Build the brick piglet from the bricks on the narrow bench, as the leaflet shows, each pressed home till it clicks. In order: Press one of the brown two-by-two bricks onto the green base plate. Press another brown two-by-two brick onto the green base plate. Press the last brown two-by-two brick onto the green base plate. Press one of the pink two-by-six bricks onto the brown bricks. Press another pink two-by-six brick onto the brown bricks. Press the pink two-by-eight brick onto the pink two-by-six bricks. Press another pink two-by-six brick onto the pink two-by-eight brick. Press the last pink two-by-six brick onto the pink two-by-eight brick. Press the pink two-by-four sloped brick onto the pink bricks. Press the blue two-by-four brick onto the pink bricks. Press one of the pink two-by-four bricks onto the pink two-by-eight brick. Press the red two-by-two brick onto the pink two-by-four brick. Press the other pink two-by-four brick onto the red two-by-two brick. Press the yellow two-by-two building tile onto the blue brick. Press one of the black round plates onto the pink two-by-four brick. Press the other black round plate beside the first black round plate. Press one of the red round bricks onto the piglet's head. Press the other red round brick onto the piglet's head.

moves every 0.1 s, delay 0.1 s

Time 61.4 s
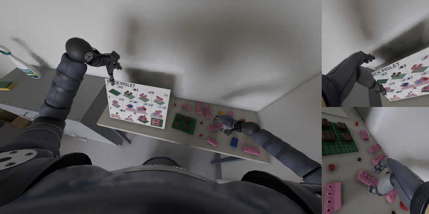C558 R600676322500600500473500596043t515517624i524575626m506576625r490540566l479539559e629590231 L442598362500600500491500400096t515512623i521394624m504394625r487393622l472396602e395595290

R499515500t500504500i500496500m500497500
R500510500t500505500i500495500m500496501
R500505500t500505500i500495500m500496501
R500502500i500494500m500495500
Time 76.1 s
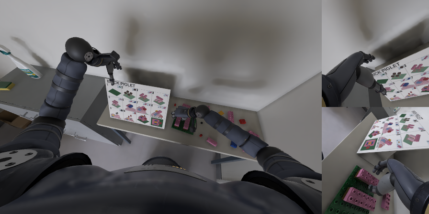C558 R534666334506599516408499540042t515518624i524575625m506576625r490540562l478539558e608608261 L442597362500600500491500400096t515512623i521394624m504394625r487393622l472396602e395595290

R526493501500517501500i500501500r500500502l501500502
R530496501501522502500r500500502
R533497501501527502500r500500502
R535498502501531502500r500500502
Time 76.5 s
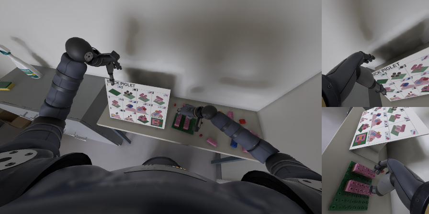C558 R545664334508599515422497562043t515517624i524576625m506576625r490540564l479539560e612608251 L442597362500600500491500400096t515512623i521394624m504394625r487393622l472396602e395595290

R536499502501532502500
R536500502501533502500
R536500502501533502500
R537501502501533502500
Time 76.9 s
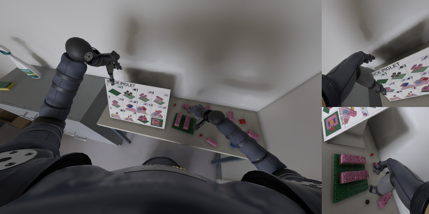C558 R561663335511599511460494591043t515517624i524576625m506576625r490540566l479539560e609612240 L442597362500600500491500400096t515512623i521394624m504394625r487393622l472396602e395595290

R537501502501532502500
R536502501501532502500
R536502502501533502500
R536502502501533502500
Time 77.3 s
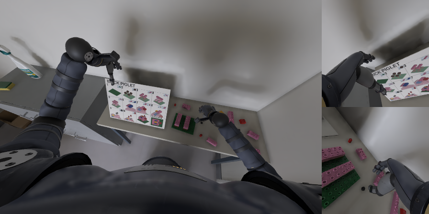C558 R579663336511599507513492599043t515517624i524576625m506576625r490540566l479539560e601618233 L442597362500600500491500400096t515512623i521394624m504394625r487393622l472396602e395595290

R537503502501533502500
R537504502501533502500
R536504502500533502500
R536503502500532502500
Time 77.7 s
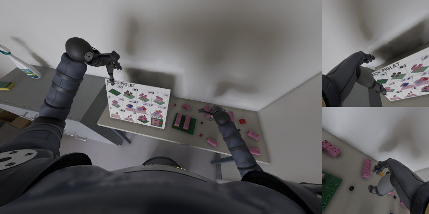C558 R595665336509600503558492581043t515517624i524576625m506576625r490540566l479539560e591623235 L442597362500600500491500400096t515512623i521394624m504394625r487393622l472396602e395595290

R536503503501532502500
R536504503501533502500
R536505502500533502500e487501527
R536505502500532503500
